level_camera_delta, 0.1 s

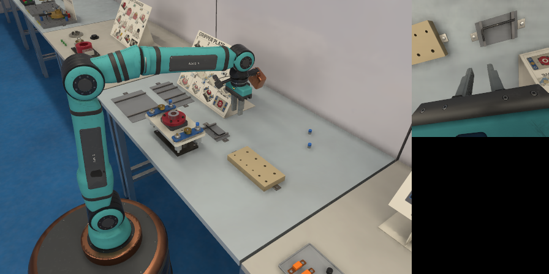R 122 722 1160, 0 100 1, -55 -1 84, 30. Base. Camera 1700, 0 59 80, 100 1 0

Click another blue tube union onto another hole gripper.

R575515479499500499500 B500500500
